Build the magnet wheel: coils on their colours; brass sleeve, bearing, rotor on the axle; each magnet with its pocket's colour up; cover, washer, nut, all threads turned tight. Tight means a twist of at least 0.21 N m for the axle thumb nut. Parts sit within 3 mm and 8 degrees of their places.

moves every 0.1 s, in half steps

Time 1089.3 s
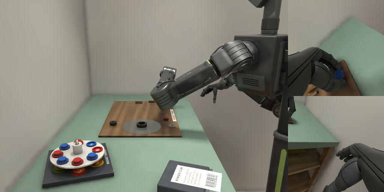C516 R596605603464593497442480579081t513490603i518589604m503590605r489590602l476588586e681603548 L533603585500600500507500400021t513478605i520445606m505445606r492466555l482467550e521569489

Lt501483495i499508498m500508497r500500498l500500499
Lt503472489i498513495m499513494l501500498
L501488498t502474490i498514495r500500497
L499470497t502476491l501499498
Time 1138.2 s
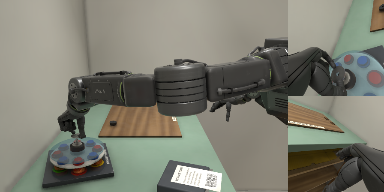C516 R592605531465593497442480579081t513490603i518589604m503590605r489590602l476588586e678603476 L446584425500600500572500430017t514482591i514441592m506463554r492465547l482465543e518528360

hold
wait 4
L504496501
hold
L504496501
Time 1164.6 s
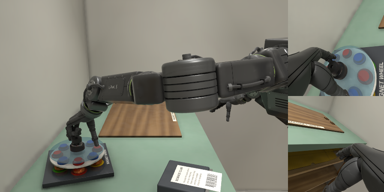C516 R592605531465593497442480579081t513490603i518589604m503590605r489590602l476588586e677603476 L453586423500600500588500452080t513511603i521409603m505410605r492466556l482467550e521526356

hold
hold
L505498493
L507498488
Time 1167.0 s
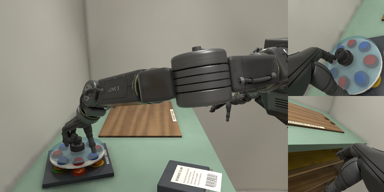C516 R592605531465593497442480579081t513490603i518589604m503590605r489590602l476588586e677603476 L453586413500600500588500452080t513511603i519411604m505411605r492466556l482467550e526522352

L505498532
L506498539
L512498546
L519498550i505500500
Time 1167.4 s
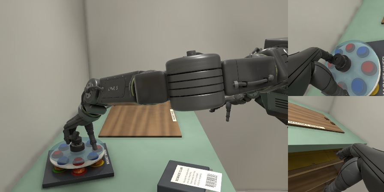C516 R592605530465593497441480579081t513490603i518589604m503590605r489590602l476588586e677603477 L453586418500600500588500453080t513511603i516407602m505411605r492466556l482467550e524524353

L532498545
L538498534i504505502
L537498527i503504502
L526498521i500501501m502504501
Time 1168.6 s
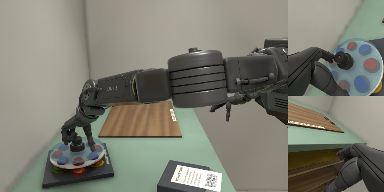C516 R592605531465593497442480579081t513490603i518589604m503590605r489590602l476588586e677603476 L452586415500600500588500452080t513511603i520409603m505411605r492466556l482467550e524523353

L514500514
L510500534i500503501
L513500544
L522498547i502503501
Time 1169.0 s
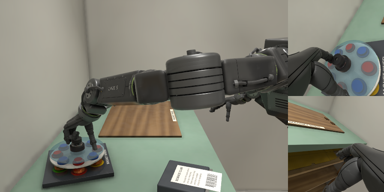C516 R592605530465593497441480579081t513490603i518589604m503590605r489590602l476588586e677603476 L452586418500600500588500453080t513511603i516407603m505411605r492466556l482467550e524523354

L533498543i504505502
L539498537i503507503
L536498529i503507503
L525498523i501503501
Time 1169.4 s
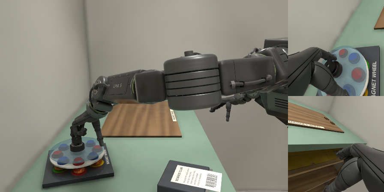C516 R592605531465593497442480579081t513490603i518589604m503590605r489590602l476588586e678603476 L457586424500600500588500452080t513511603i520413605m504405604r492466556l482467550e523524355

L498498510i500499500m502507502
L473498498i500497499m501507501
L467498491i500496499m500503501
L475498492
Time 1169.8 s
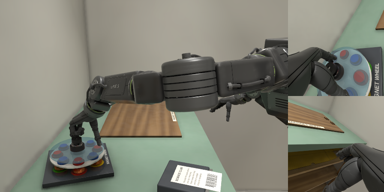C516 R592605531465593497442480579081t513490603i518589604m503590605r489590602l476588586e677603476 L454586424501600500588500452080t513511603i520411605m506412606r492466556l482467550e521525356

Lm499499500
hold
hold
hold
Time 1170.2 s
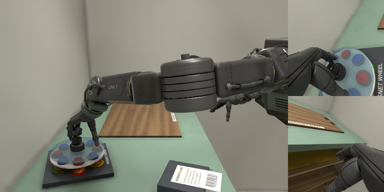C516 R592605531464593497442480579081t513490603i518589604m503590605r489590602l476588586e677603476 L453586424500600500588500452080t513511603i520412605m505411605r492466556l482467550e521526356

L496498500499486502500t500497501i500503501m500502500
L489498500500474500500t500492502i500509501m500508500
L485496500500462500500t500488501i500512500m500511500
L482496502500458500500t500488501m500511500
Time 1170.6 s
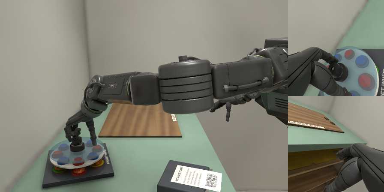C516 R592605531465593497442480579081t513490603i518589604m503590605r489590602l476588586e677603476 L451586424500600500593500464067t513501605i520423607m505420605r492466556l482467550e520527358

L482496502499456502500t500490499i500504498m500512499
L480496501499456502500t500491500i500505499m500512500
L483496500499456502500t500490500i500505500m500510500
L485496500500456500500t500495500i500506500m500505500
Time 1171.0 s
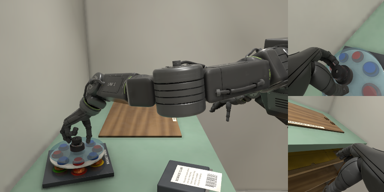C516 R592605531465593497442480579081t513490603i518589604m503590605r489590602l476588586e677603476 L448586424500600500599500486046t513490605i520429605m505433605r492466556l482467550e518529361

L491498501500456500500t500497500i500505500m500503500
L496498500500456500500t500501500i500501500m500501500
L500498500499456502500t500491499i499505500m500506499r500500499l500500499
L503498499499458502500t500499500i500502500m501500500r500501500l500500501e484508524
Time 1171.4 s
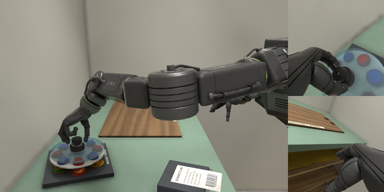C516 R592605531465593497442480579081t513490603i518589604m503590605r489590602l476588586e677603476 L447586424500600500600500510037t513485605i520433605m505437605r492466555l482467550e515532365

L504498500499470502500t500491499i500506500m500504499r500500499l500500499
Lt500503500i501500500m500497501r500500501l500500501
hold
Li500498500
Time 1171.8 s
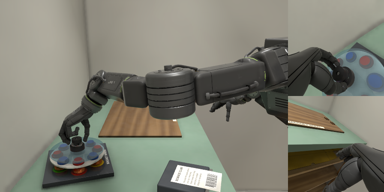C516 R592605531465593497442480579081t513490603i518589604m503590605r489590602l476588586e678603476 L447586424500600500598500520038t513486604i520435605m505435606r492466556l482467550e514532367

Lm500499500
hold
Lt500497500i500503500m500504500
Lt500495500i500505500m500505500
Lt500495500i500505500m500505500
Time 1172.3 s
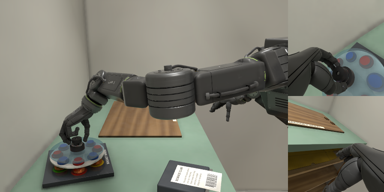C516 R592605531465593497442480579081t513490603i518589604m503590605r489590602l476588586e678603476 L447586424500600500598500520033t513484604i520438605m505438606r492466556l482467550e514532367

Lt500495500i500505500m500506500
Lt500496500i500505500m500505500
Lt500496500i500505500m500506500
Lt500496500i499500500m500501500
Lt500495499i499504499m500504499r500500499
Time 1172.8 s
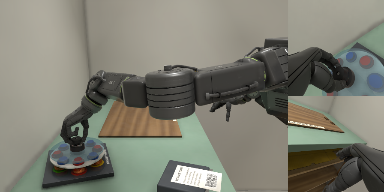C516 R592605531465593497442480579081t513490603i518589604m503590605r489590602l476588586e678603476 L447586424500600500598500520025t513480605i520441606m505442606r492466556l482467550e514532367

Lt501481494i499511497m500510496r500500498l500500498
Lt503470487i498518494m499517492r500500497
L502498501500502500500t504466484i498520493m499518491l501500498
L502496501500510500500i497520493m499518491r500500498l501499498
L502496501500522500500m500517492r500500498
L502496501500530500500r500500498l500500498
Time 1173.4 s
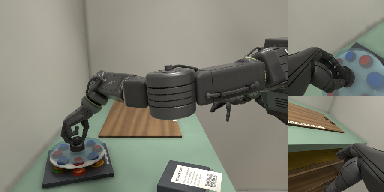C516 R592605531465593497442480579081t513490603i518589604m503590605r489590602l476588586e678603476 L447586424500600500599500516021t513478604i519442605m503445605r492466552l482466547e515532366

L502496501500536500500m501516493r500500498l500500498
L502496501500538500500
L502496501500538500500r500500498l500500498
L502496501500538500500
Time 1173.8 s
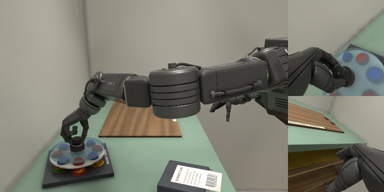C516 R592605531465593497442480579081t513490603i518589604m503590605r489590602l476588586e678603476 L447586424500600500600500497021t514478604i519442605m505445605r492466550l482466545e516530363

L502496501502538501500t502467484r500500498l500499498
L504496501502538501500
L504496501500538500500
L504496501500538500500r500499499l500499499
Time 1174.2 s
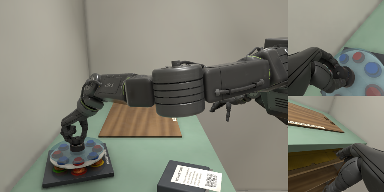C516 R592605531465593497442480579081t513490603i518589604m503590605r489590602l476588586e678603476 L446586424500600500597500477021t514477604i519442605m505445605r492466548l482466544e518529361

L504496501500538500500
L504496501500538500500
L504496501500538500500
L503496503500538500500r499499499
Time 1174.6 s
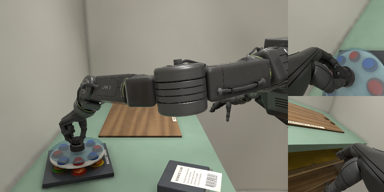C516 R592605531465593497442480579081t513490603i518589604m503590605r489590602l476588586e678603476 L446586424500600500591500458021t514477604i519442605m505445605r492465548l482465543e518528360

L503496503500538500500
L503496503502538501500
L503496503502538501500
L506496502500538500500t499466484m500515493r500499500
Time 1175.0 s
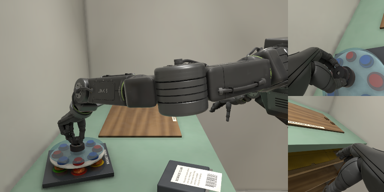C516 R592605531465593497441480579081t513490603i518589604m503590605r489590602l476588586e678603476 L446586424500600500581500441021t515478604i519442605m504446605r491465547l482465543e519528360

L505496504500538500500
L505496504500532500500
L506496502500524500500
L506496502500518500500
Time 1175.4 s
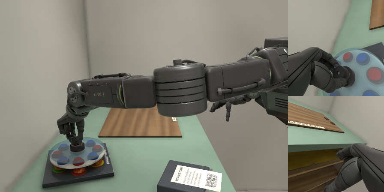C516 R592605531465593497442480579081t513490603i518589604m503590605r489590602l476588586e678603476 L446586424500600500570500428021t516478604i518442605m504446605r491464547l482465543e518528360

L507496503500516500500t497466484i499521493
L507496503500516500500
L507496503500514500500
L507496503500514500500t496466484
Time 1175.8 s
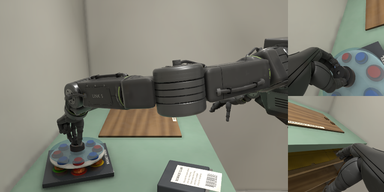C516 R592605531465593497442480579081t513490603i518589604m503590605r489590602l476588586e678603476 L446586424500600500564500423021t516478604i519441605m504446605r491464547l482465543e518528360

L507496505500514500500
L507496505500514500500
L507496505500516500500
L507496503500516500500t494466484
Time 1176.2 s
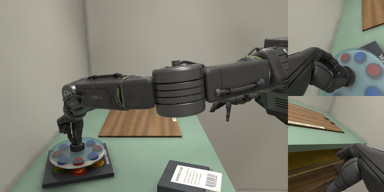C516 R592605531465593497442480579081t513490603i518589604m503590605r489590602l476588586e678603476 L446586424499600500560500420021t516478604i519442605m504446605r491464547l482465543e518529361

L507496503501516498500
L507496503501514498500
L507496503500514500500
L504496500500500500500
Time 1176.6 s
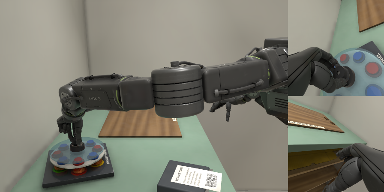C516 R592605531465593497442480579081t513490603i518589604m503590605r489590602l476588586e678603476 L446586424500600500554501416021t515478604i519442605m504446605r491464547l482465543e517529361

hold
Lt493466484
hold
hold
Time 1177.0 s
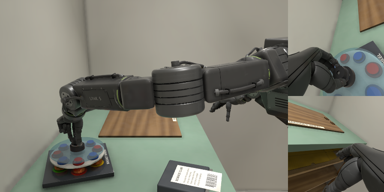C516 R592605531465593497442480579081t513490603i518589604m503590605r489590602l476588586e678603476 L446586424500600500556501417021t514478604i519442605m504446605r491464547l482465543e517529361

Lt496468485i498520493m500514494
Lt496484495i500510498m501507498
Lt501500500i500500501m501500500
Lt500501500i500499500m500499500
Lt500501500i500499500m500499500
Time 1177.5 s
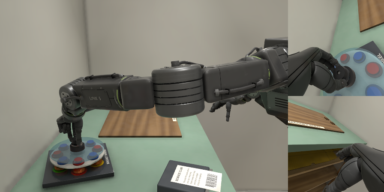C516 R592605531465593497442480579081t513490603i518589604m503590605r489590602l476588586e678603476 L446586424500600500556501417025t515480604i519439606m504445606r491464547l482465543e517529361

Lt499501499i500498499m500498499
Lt499503499i500497499m500497499
Lt499509499i500491499m501489499r500500502l500500502
Lt499511501i500490500m501484500r500501503l500502504
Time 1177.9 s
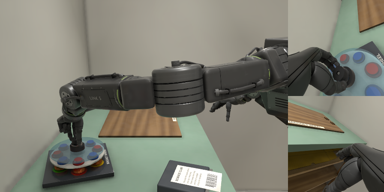C516 R592605531465593497442480579081t513490603i518589604m503590605r489590602l476588586e678603476 L446586424500600500555500417037t514485604i520434605m504438605r491464548l481465544e517529361

Lt499508501i500493500r500503504l501503504
Li500499500m501495500r500502505l501502504
Lt499501500m501501500r500500503l500500502
Lr500500503l500500502
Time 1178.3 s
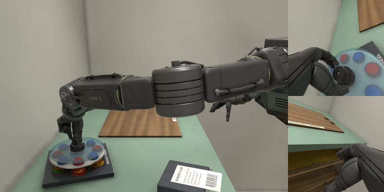C516 R592605531465593497442480579081t513490603i518589604m503590605r489590602l476588586e678603476 L446586424500600500555500417048t513491604i520430605m505429605r491466553l482467548e517529361

L502486501
L503470499r500500502l501500501
L512442498500496500500l501500501
L526414495500492500500r500500501
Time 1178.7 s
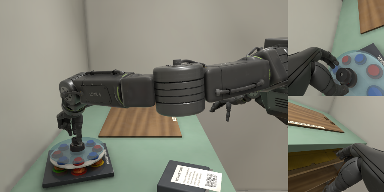C516 R592605531465593497442480579081t513490603i518589604m503590605r489590602l476588586e678603476 L446581424500600500556500417048t513491604i520430605m506430605r491466555l482467550e518529361

L545406494500482500500l500500501
L564416491500468500500
L573436490500458500500
L575450489500452500500
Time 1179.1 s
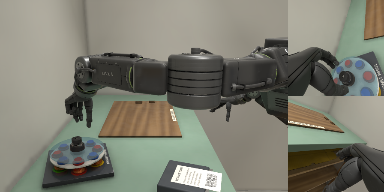C516 R592605531465593497442480579081t513490603i518589604m503590605r489590602l476588586e678603476 L455569422500600500569500427048t513491604i520430605m506430605r492466555l482467550e523523354

L575458489500450500500
L573462490501448498500
L573464490501448498500
L575462489501450498500
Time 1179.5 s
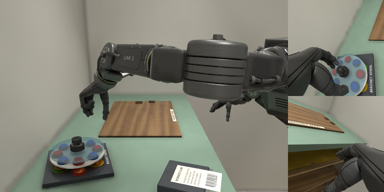C516 R592605531465593497442480579081t513490603i518589604m503590605r489590602l476588586e677603476 L466563421500600500586500448048t513491604i520430605m506430605r492466555l482467550e530517348

L571464489500458500500
L562468490500468500500e524490482
L546476492500478500500
L527486496
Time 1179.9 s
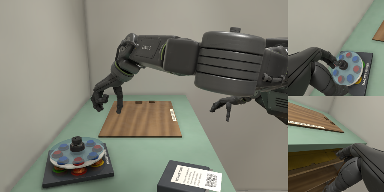C516 R592605531465593497442480579081t513490603i518589604m503590605r489590602l476588586e677603476 L475558419499600500593501464048t513491604i520430605m506430605r492466555l482467550e534515345

hold
hold
hold
hold
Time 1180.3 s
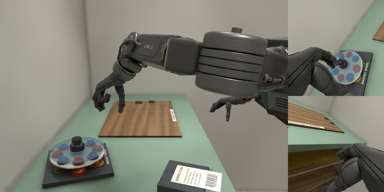C516 R592605531465593497442480579081t513490603i518589604m503590605r489590602l476588586e677603476 L475558419500600500594500465048t513491604i520430605m506430605r492466555l482467550e534515345

hold
hold
L504498501
hold
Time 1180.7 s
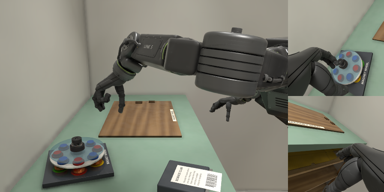C516 R592605531465593497442480579081t513490603i518589604m503590605r489590602l476588586e677603476 L476558419500600500594500465048t513491604i520430605m506430605r492466555l482467550e534515345

hold
hold
hold
hold
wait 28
done
